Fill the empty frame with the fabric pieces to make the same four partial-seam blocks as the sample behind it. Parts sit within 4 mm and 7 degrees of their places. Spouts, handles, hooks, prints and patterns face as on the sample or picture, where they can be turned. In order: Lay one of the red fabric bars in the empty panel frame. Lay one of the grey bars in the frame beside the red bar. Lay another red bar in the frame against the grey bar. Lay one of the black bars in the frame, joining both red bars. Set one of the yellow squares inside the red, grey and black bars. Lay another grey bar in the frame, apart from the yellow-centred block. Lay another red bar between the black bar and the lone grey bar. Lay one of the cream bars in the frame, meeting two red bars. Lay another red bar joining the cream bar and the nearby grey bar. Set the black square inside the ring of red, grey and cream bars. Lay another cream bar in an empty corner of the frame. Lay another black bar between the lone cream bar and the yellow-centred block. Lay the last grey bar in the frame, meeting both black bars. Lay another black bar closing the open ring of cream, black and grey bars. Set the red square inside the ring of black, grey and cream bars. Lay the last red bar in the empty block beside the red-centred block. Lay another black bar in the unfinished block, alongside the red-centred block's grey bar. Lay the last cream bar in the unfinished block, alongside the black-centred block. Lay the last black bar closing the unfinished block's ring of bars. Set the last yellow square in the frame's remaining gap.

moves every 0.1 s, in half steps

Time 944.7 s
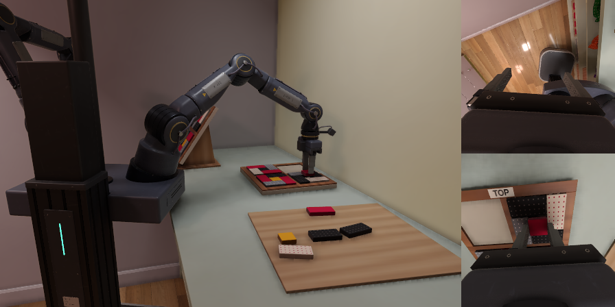C514 R575591556500600500524500403039e508494549 L339528589500600500599500487110e321456514

R498508498
R498506498
R500506498
R500508498
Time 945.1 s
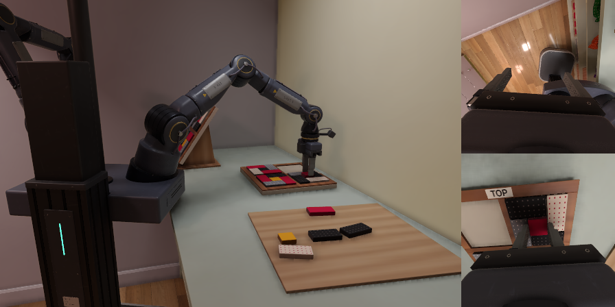C514 R576593556500600500524500403039e508495549 L339528589500600500599500487110e321456514

R498508498
R498506498
R498506500
R498504500
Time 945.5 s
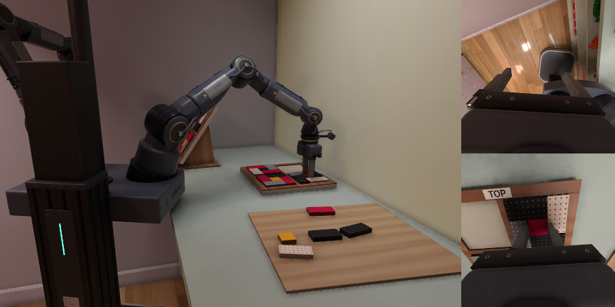C514 R575595556500600500524500403039e509496549 L339528589500600500599500487110e321456514

hold
hold
R498498498500500500510
R498498498500500500505
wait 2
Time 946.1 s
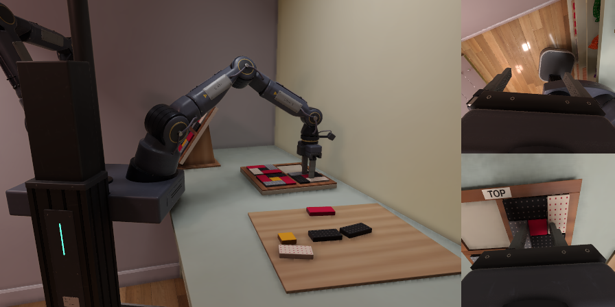C514 R575596556500600500524500403044e509496549 L339528589500600500599500487110e321456514

hold
hold
R498482496
R499466484500502498505
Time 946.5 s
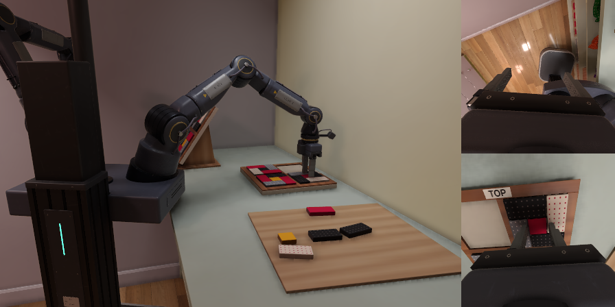C514 R575593555500600500524500403044e509495549 L339528589500600500599500487110e321456514

R496460451500504498500
R496464415500506500500e497464468
R494476393500508500500e503470462
R494490387500508500500e508476459
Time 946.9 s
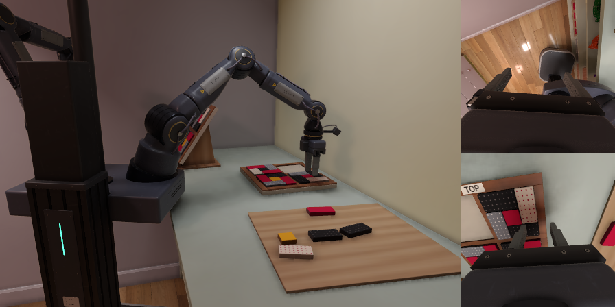C514 R575588537500600500519500402049e508488543 L339528589500600500599500487110e321456514

R494496389500508500500e514484455
R494498387500508500500e516488455
R493498383500510500500e516492455
R494498387500510500500
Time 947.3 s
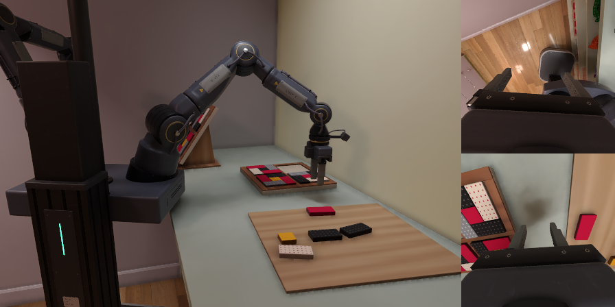C514 R574588513500600500513500401049e511485533 L339529589500600500599500487110e321456514

R494498385500510500500
R492502387500508500500
R493510395500508500500
R495518403500506500500
